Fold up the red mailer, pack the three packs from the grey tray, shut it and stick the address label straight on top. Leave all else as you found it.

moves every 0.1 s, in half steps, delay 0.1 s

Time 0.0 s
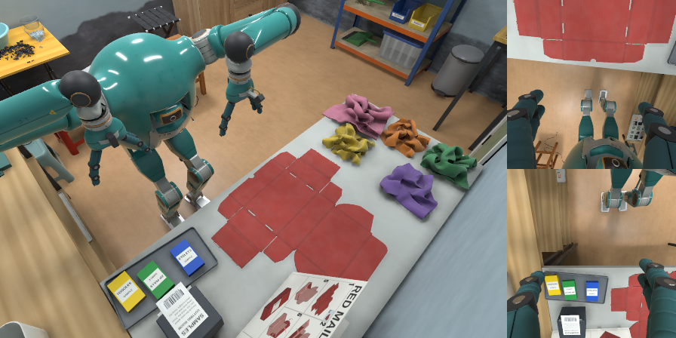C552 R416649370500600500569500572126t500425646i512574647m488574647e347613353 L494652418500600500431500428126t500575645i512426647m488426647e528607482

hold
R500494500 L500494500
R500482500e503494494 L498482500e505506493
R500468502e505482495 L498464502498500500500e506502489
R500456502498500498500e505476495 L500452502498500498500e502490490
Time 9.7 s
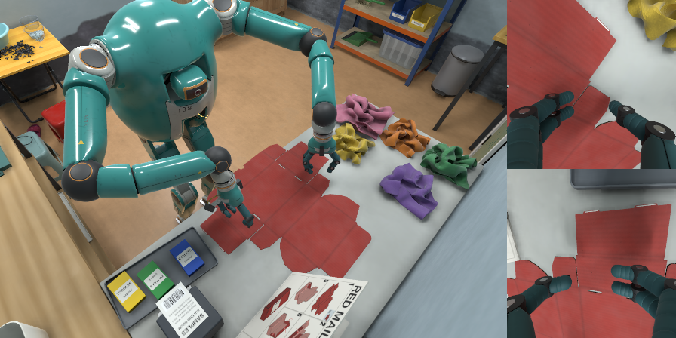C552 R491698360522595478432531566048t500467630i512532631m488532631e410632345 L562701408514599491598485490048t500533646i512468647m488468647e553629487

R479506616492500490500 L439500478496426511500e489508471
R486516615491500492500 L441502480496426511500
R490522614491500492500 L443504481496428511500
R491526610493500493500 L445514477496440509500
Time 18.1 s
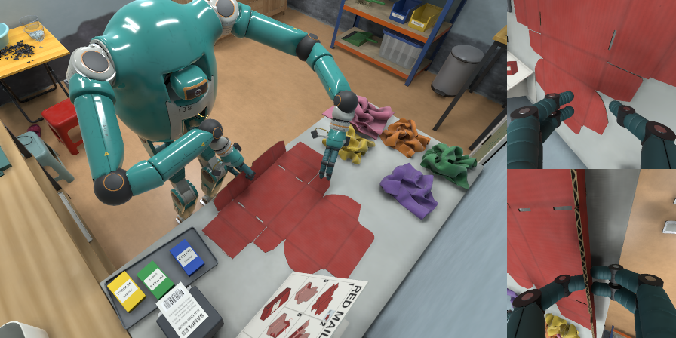C552 R497703400545589494432538563001t500488630i512506631m488506631e417649352 L568693398485581443539558572048t500533645i512468647m488468647e553641501

R500452500t500504497i500496497m500496497 L545518499477486514500
R500442500t500509493i500492494m500492494 L545516497477486512500
R500438502t500512491i500490493m500490493 L543518498477488512500
R500438500t500511492i500491494m500491494 L536520495482490511500
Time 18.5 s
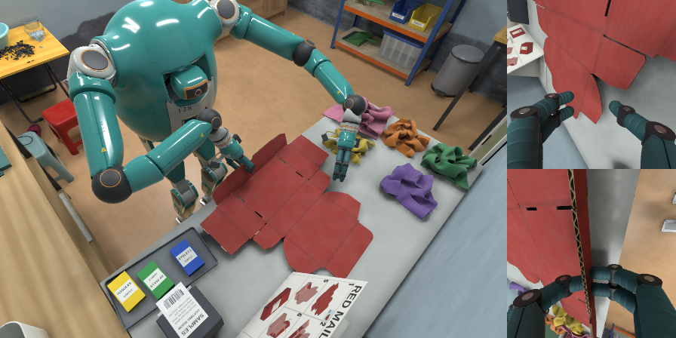C552 R497692400545589494432538563000t500489629i512505630m488505630e419644351 L577696397483568429526573564048t500533645i512468647m488468647e550647503

R500446500t500511493i500490495m500490495 L522522492488494508500
R500460500 L509520485493496503500
R500476500 L499522485
R500488500 L496514491
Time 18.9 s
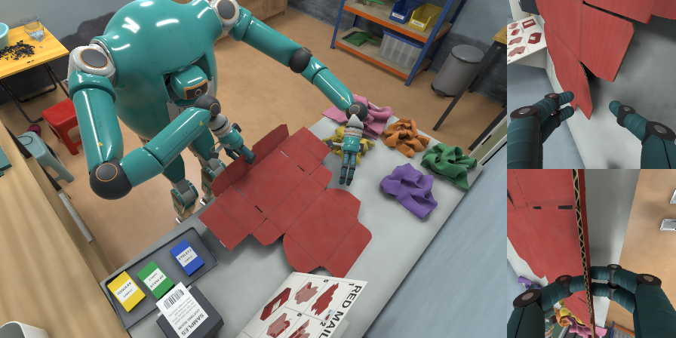C552 R497682400545589494432538563000t500490629i512504630m488504630e421637349 L581700395483561423520579558048t500533645i512468647m488468647e548653500

hold
hold
L500502500
hold
L498500498t500496500i500505500m500505500
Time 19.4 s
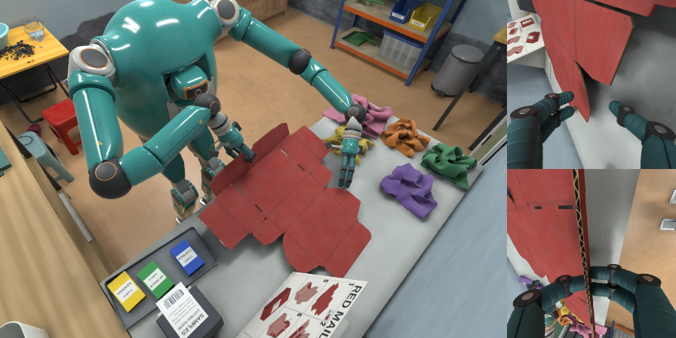C552 R497681400545589494432538563000t500490629i512504630m488504630e421636349 L581701394483562423520579559048t500533645i512468647m488468647e547653499

L488498487t500488500i500513500m500512500
L478500475t500488500i500513500m500512500
L473500470t500488500i500513500m500513500
L473500472t500497499i500503499m500503499
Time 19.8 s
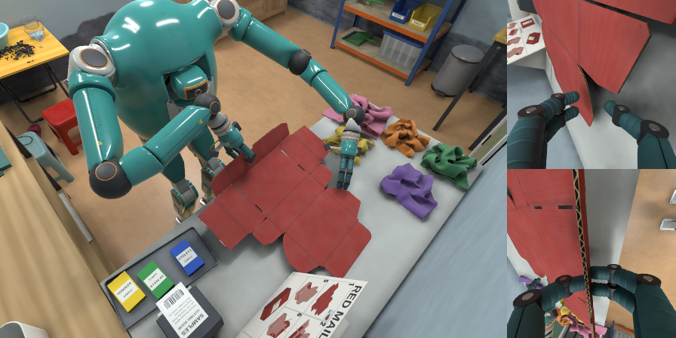C552 R497681400545589494432538563000t500490629i512504630m488504630e421636349 L579701392483562423520579559029t500524646i512477647m488477647e547654498

L475498473t500490497i500508497m500508497
R500504500 L477498473t500499500i500502500m500502500
R500518500 L485500483t500492497i500507498m500507498
R500536500 Lt500487495i500511497m500511497
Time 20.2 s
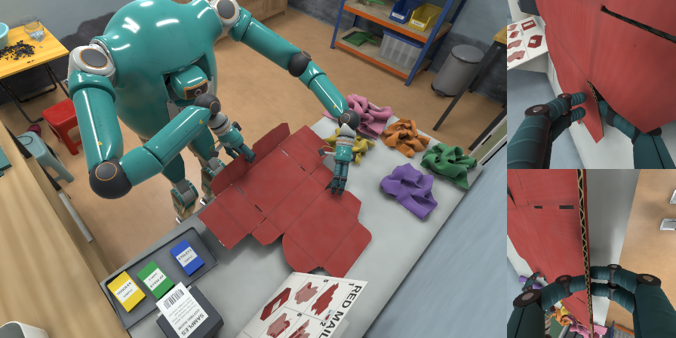C552 R497681400545589494432538563000t500490629i512504631m488504630e421636349 L573701386483562423520579559013t500516644i512485645m488485645e546654495

R500544500 L500502500t500483493i500513495m500513495
R500544500 L500504498t500491496i500508497m500507498
R500542500 L499506496t500497500i500505499m500502500
R500544500 L499506496t500500501i500502500m500500501
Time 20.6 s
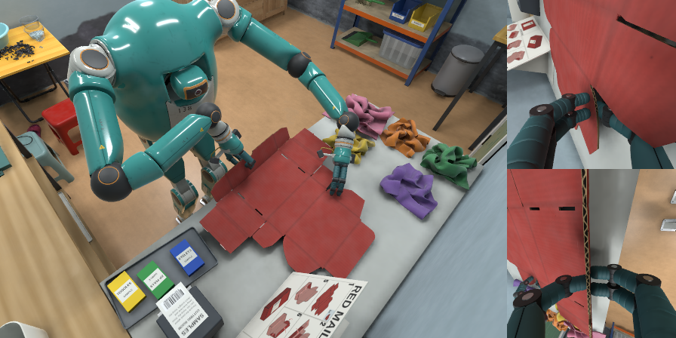C552 R497690400545589494432538563000t500490629i512505631m488504630e420641350 L573702385484561423520579558001t500509642i512490645m488492644e546654494

R500544500 L498506498t500501501i500501500m500499501
R500544500 L500506498
R500544500498498500500i500490492 L501506496i500499501m500498501
R500540500 L501506496t500500501m500498501
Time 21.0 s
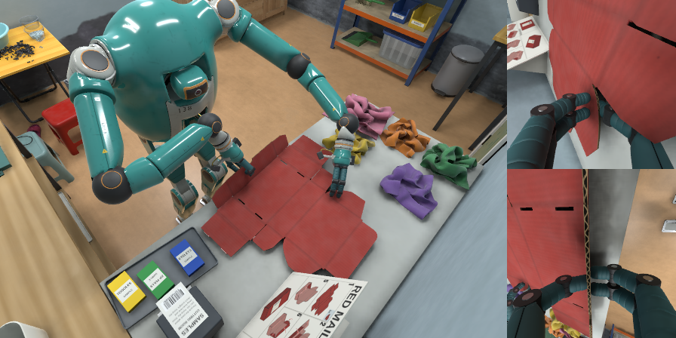C552 R497699400545589494432538563000t500490629i512505631m488504630e418646351 L573703384483561423520579558004t500512644i512491645m488491645e545655493

R500526500 Lm500498501
Lt500500501i500499500m500498501
Li500499500
Lt500500499
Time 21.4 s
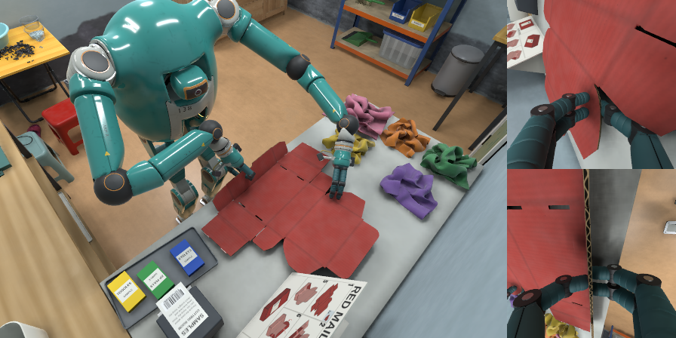C552 R497705400545589494432539562000t500490629i512504630m488504630e417649352 L573704384483561423520579558008t500514646i512489646m488489646e545655492

Rt500509495i500492495m500493495
Rt500503499i500497499m500497499
Rt500499500i500501500m500501500
Rt500498500i500502500m500502500 Lt500499500
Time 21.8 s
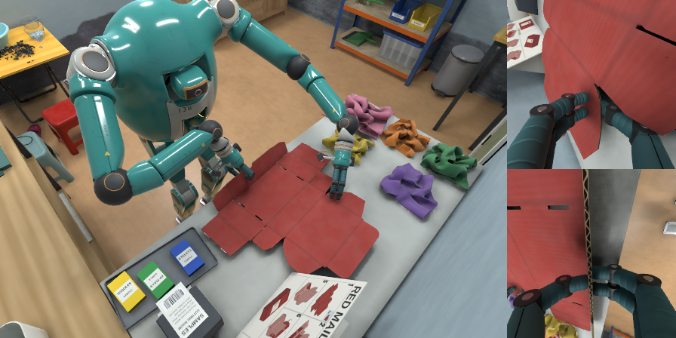C552 R497705400545589493432539562000t500489629i512505631m488505631e417649352 L573704384483561423520579558009t500515645i512489646m488488646e545655492

Rt500497499i500503499m500503499
Rt500496500i500504500m500504500
Rt500488500i500514500m500514500 Lm500499500
Rt500481500i500519500m500519500 Lt500501500i500497500m500497500
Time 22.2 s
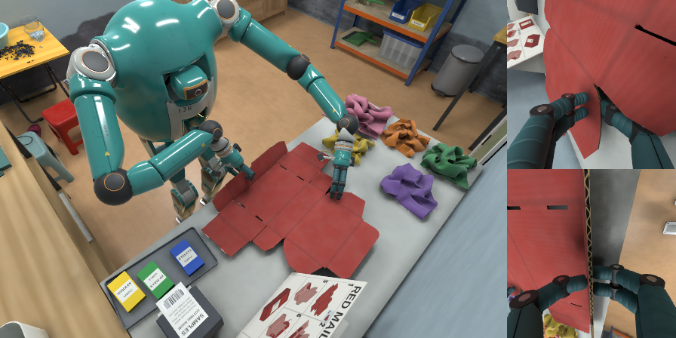C552 R497705400545589494432539562005t500486629i512508630m488508630e417649352 L573704384483561423520579558009t500515645i512489646m488488646e545655492

Rt500480506i500523503m500523503
Rt500488503m500517503
Rt500495502
Ri500504501
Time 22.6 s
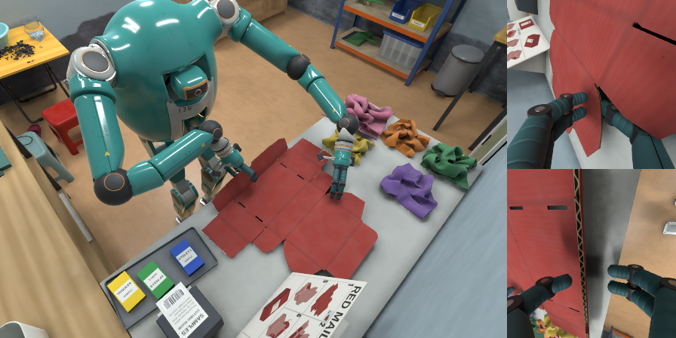C552 R497705400545589494432539562048t500465633i512530633m488530633e417649352 L573704384483562423520579559013t500516645i512486646m488486646e545655492

hold
hold
R504500501501502504500
R508500500500502512500 Lt500499500
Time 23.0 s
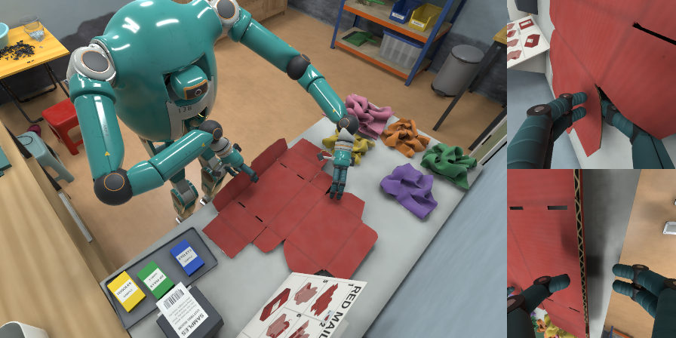C552 R497705400545589494432539562053t500464632i512534634m488534634e417649352 L573704384483562423520579559013t500516645i512486646m488485646e545655492

R512502500498502522500
R513502498497504526500
R513502498497504526500 Li500500501
R513504496497504526500 Lt500499500
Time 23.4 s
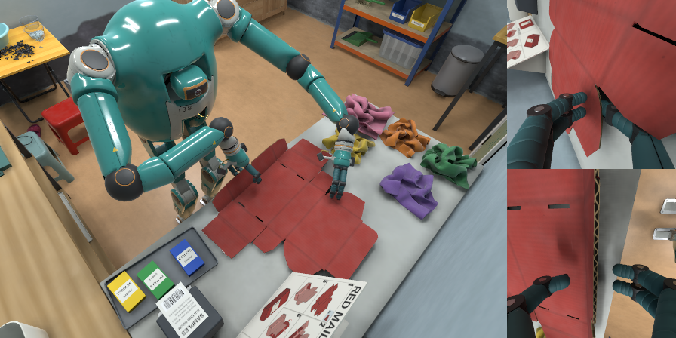C552 R499706400532594492429530563053t500464632i512534634m488534634e425646354 L573704384483562423520579559013t500516646i512486646m488485646e545655492

R513504496497504526500
R513504496497504526500
R513506498497502526500
R513506498497502526500
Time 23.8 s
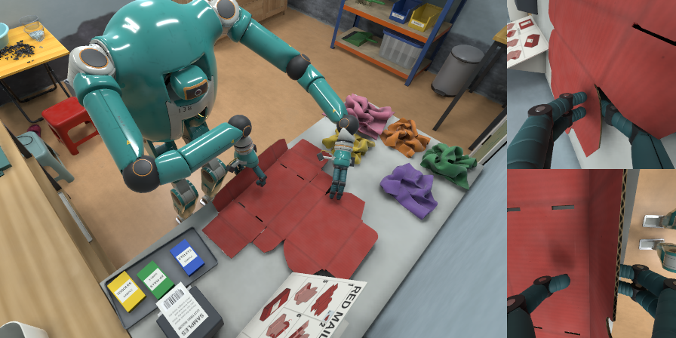C552 R501706399513599489426516565053t500464632i512534634m488534634e436644359 L573704384484562423520579559013t500516646i512486647m488485646e545655492

R511506498497504526500
R511508498495504526500
R511508498495502526500
R511508498497502526500
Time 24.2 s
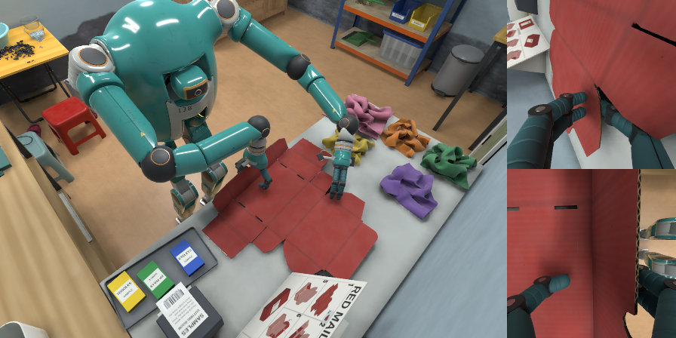C552 R504708398493599487425503566053t500464632i512534634m488534634e446642366 L573704384484562423520579559013t500516646i512486647m488485646e545655492

R509510498498504522500 L500498500500502500500
R509514496498502512500 L500494502498506498500t500499499
R509514494 L498488502495510493500
R505514495500500500500t500499500 L497486504494514489500
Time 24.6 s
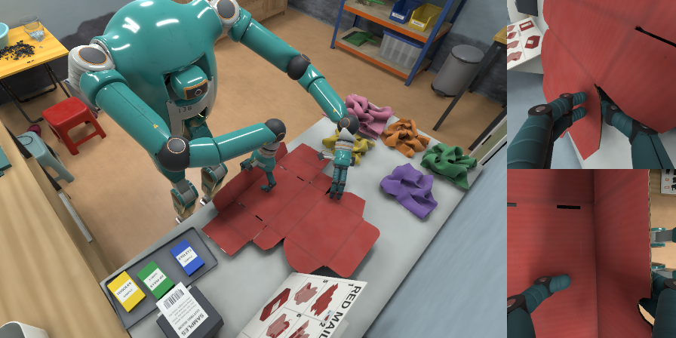C552 R505710398477596486427493568051t500466631i512534634m488534634e453642373 L573703384482561423522579558013t500516646i512486647m488485646e545655492

R503514496t500497501 L497484504492518486500
Rm500498500 L497480506489522482500
R502512498t500495503 L495478507486526479500
L494474509487530475500t500497499
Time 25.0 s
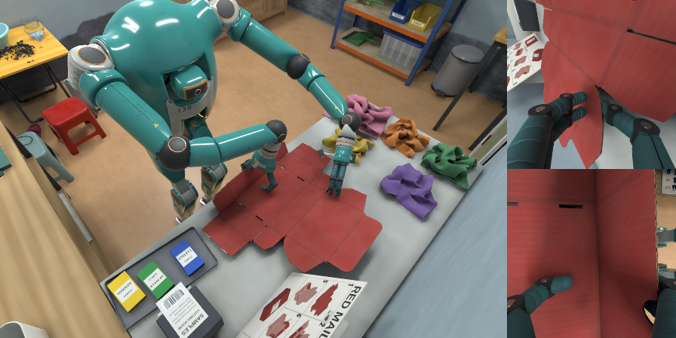C552 R506710397478596486427493568050t500468630i512534634m488537634e453642374 L572700385479559422537579549014t500517646i512486647m488485646e545655493

Rt500494504m500496501 L492474511485532473500
R500516498t500493504 L490472510483534472500
R500520498t500492505m500496501 L489474512483536472500t500496499
Rm500496500 L487474514483536470500
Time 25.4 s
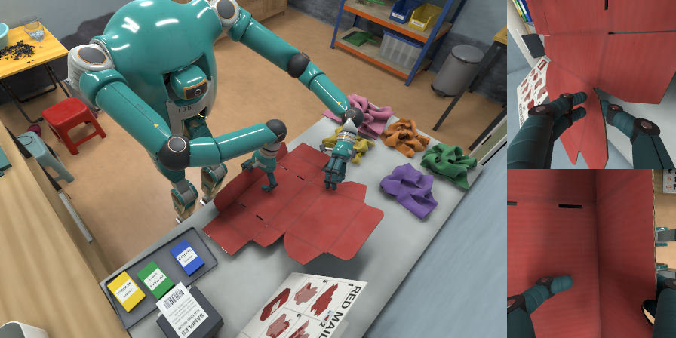C552 R506710397478597485427494568050t500468630i512534634m488536634e453642374 L569694387471554421562573528015t500518646i512486647m488485646e546655495

Rt500491505 L487474516483536470500t500495499
L487476516483536470500t500494498
L487478516483536470500t500493498
Rt500491504m500496500 L485480515483536470500
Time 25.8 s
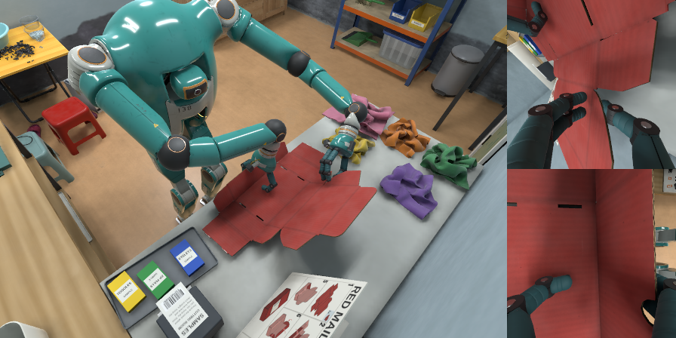C552 R506710398479597485427494568050t500467630i512534634m488535634e453642374 L566689391462552424581559500015t500518646i512486647m488485646e546654496

L482482517483536470500
L482484517483538470500t500493497
Rt500490504 L482488517483538470500
L480488517483536470500
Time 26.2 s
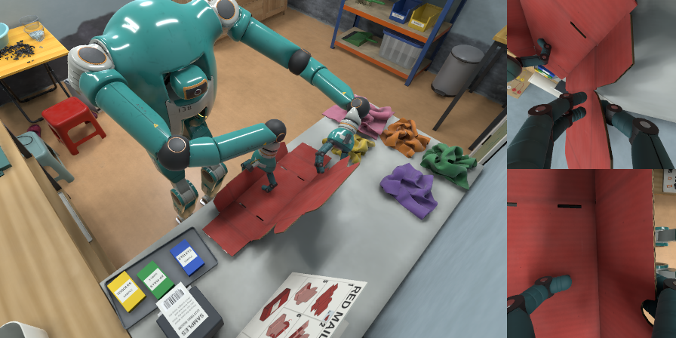C552 R506710398479597485427494568050t500467630i512534634m488535634e453642374 L562686395453553429588537470013t500516646i512486647m488485646e547653497

L480490519483536470500
L482494519485534473500
Rm500496499 L482496517485530475500
L482500517486526477500
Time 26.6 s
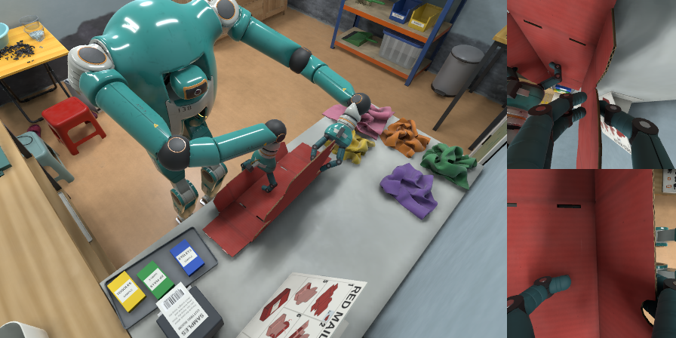C552 R506711398478597486427493568051t500466630i512534634m488535634e453642374 L557683399447555436581513443011t500514645i512486647m488485646e548652499

L485500513487518481500t500497499
Rm500497500 L493500507494508491500
L500500502498502498500t500498500
Rt500494503 Lt500499500
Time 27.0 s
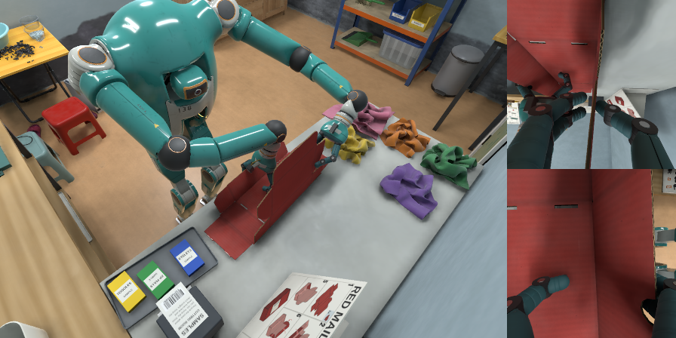C552 R506711398478597486426493567053t500464631i512534634m488534633e453642374 L554683402446557438574497432011t500513645i512486647m488485646e548653502

L502502498500500500500
Rm500498501 Lt500499500
Rt500495502 Lt500500501i500506500m500504501
Lt500501500
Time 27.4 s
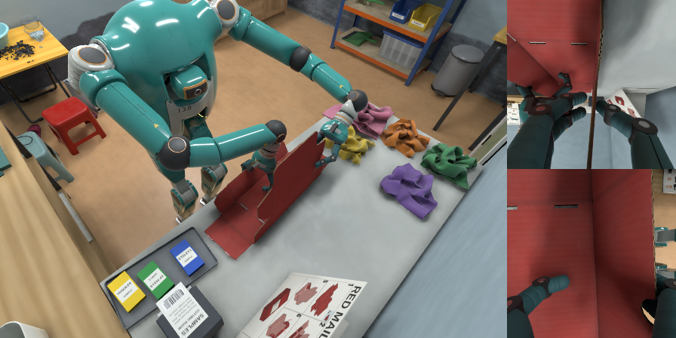C552 R506711398478597486426493567053t500464631i512534634m488534633e453642374 L554683402446557438573496432011t500514645i512486647m488485646e548653502

Rt500496502 Li500506499m500504500
Li500506500m500506500
Li500505500m500506500
Rt500497503 Lm500505500
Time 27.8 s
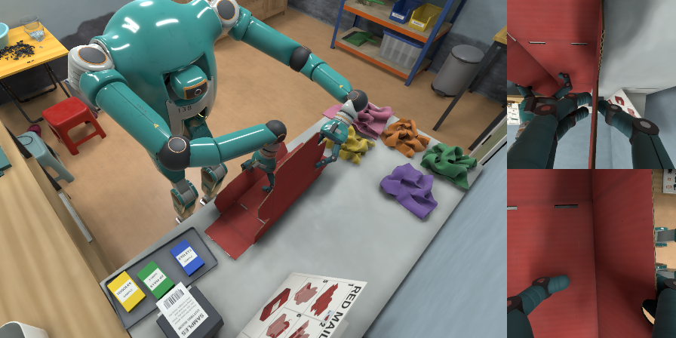C552 R506711398478597486426493567053t500464631i512534634m488535634e453642374 L554683402446557438573496432008t500516646i512492647m488490647e548653502

Lt500495498i500503498m500503498
Lt500484493i500510494m500509494
R501514496 Lt500474487i500517490m500516490
Rt500497502 Lt500471483i500521487m500519489
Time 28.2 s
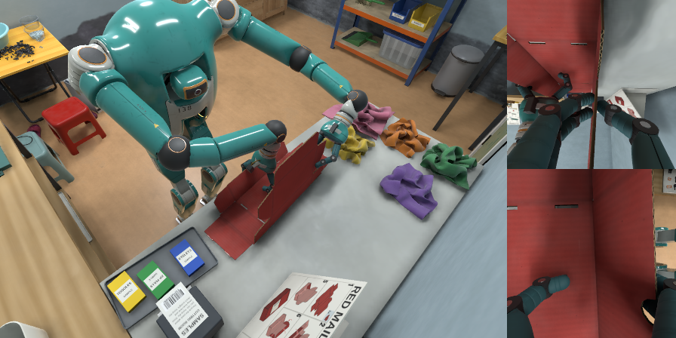C552 R506711398478597486426493567053t500464631i512534634m488535634e453642374 L554683402446557439573496432000t500513645i512497645m488496645e548653502

Rm500496500 Lt500473484
Rt500498502 Lt500473484
L502502500i500521487
L502508498496498497500
L502516498493498493500
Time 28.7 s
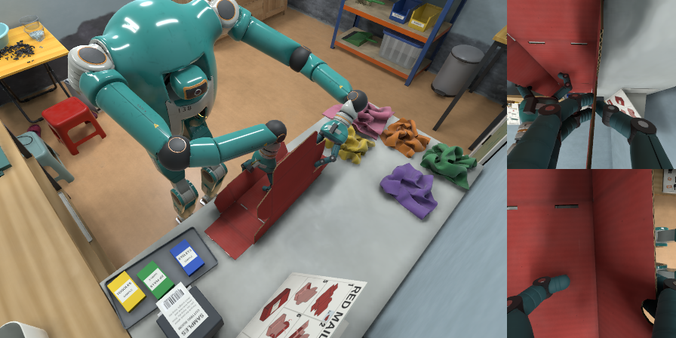C552 R506711398478597486426493567053t500464631i512534634m488535634e453642374 L554683402446557439573496432000t500511644i512498645m488497644e548653502

L497524506492500490500
R495510495498502498500t500499502 L492528509490500488500
R480496490498498481500 L492528511492500488500
R465482483498496467500 L489528512494500489500
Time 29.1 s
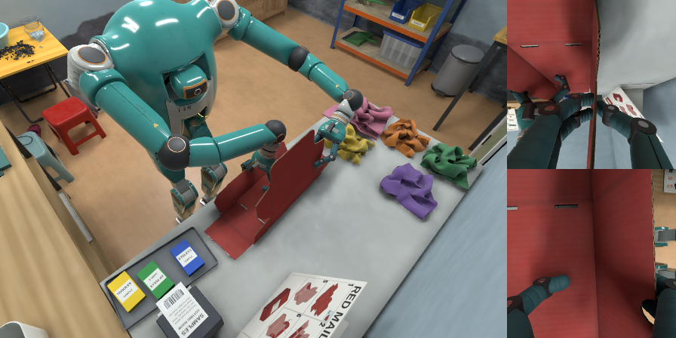C552 R506711398480597486426494567053t500464632i512534634m488534634e452642373 L554684402450556433573486434000t500511644i512498645m488497644e547655506

R452470474500494459500t500501501m500501500 L489528512496500489500
R441470460500492457500t500501500m500502500 L489528512496500489500
R432478444500492457500m500503500 L490528510496500491500
R424490428499494461500 L490530510497500493500
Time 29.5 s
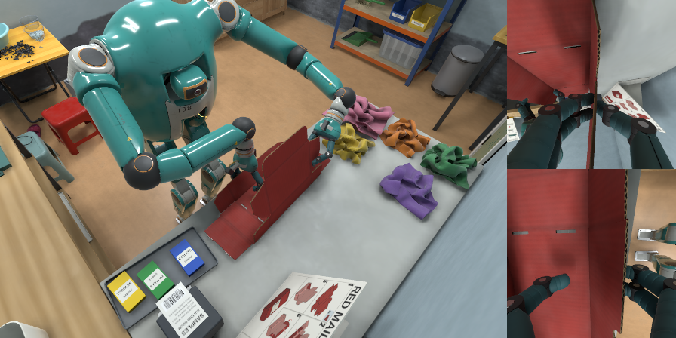C552 R496706392509598484425517564052t500464633i512534634m488532634e433641356 L552684404455555429572475435000t500511644i512498645m488497644e546657512

R420496419499494463500 L489530512499500496500
R419498417501494465500 L487530516499500496500
R420498417501494465500 L482530519498500491500
R421498415499494465500 L477532524496500489500e480524539
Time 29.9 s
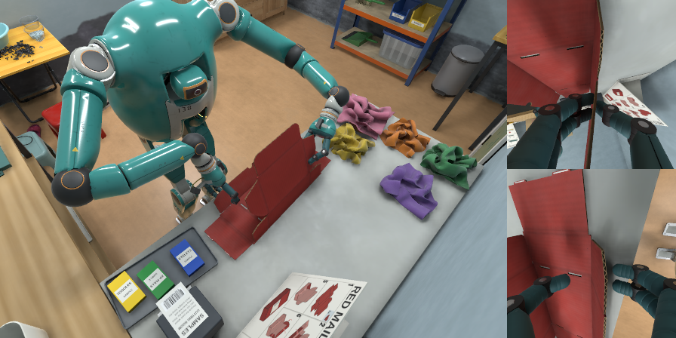C552 R479704376537592484430539560053t500464633i512534634m488534634e397637344 L549685406457553427571469436000t500511644i512498644m488497644e544659517

R434500432499494473500 L472536529492500488500e473528546
R468500467499496485500 L470540531491500486500
L470544531491498486500
R502502498 L472548529490498488500i500520489m500521489
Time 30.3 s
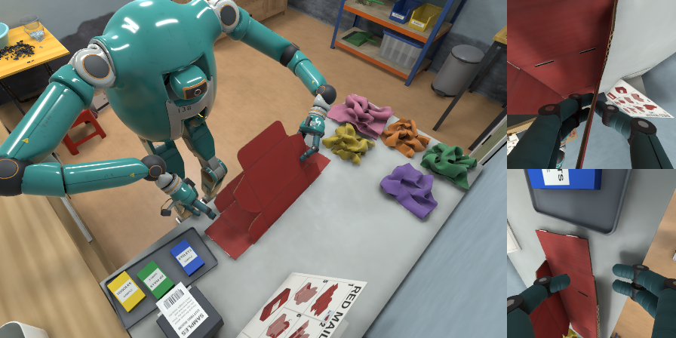C552 R466703363555582485437553557053t500464633i512534634m488534634e370629346 L543689412463552423567458439000t500511644i512498644m488496645e540663527

L477550524493500493500
L480550519499500496500i500519489m500523487
L482554517
L485558515t500472484m500522488
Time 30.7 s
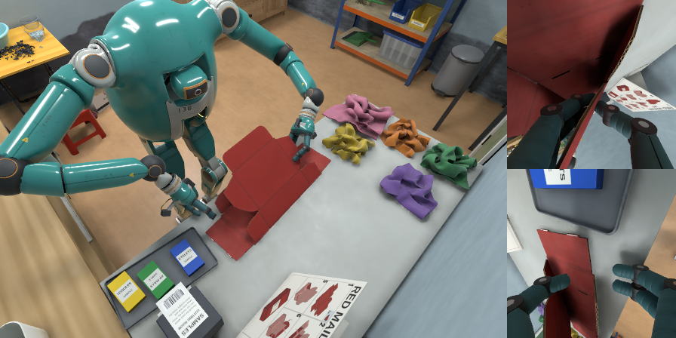C552 R466703363555582485437553557053t500464633i512534634m488534634e369628346 L539696416467548419564448444000t500512644i512501644m488494646e534668534

L485560513
L487560512
L489558512
L490556510517500507500
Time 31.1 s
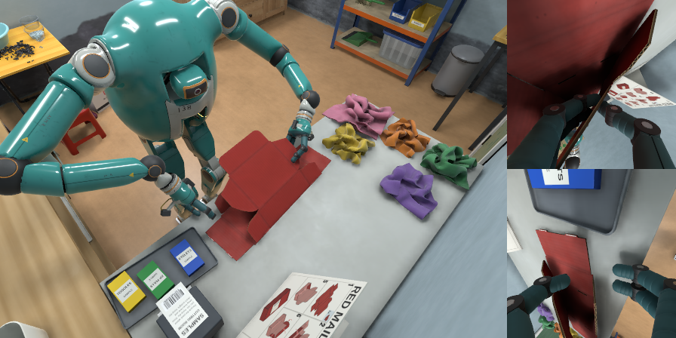C552 R466703363555582485437553557053t500464633i512534634m488534634e369629346 L537698417468545417562444446000t500515644i512505643m488495646e531670536

L492552509
hold
hold
hold
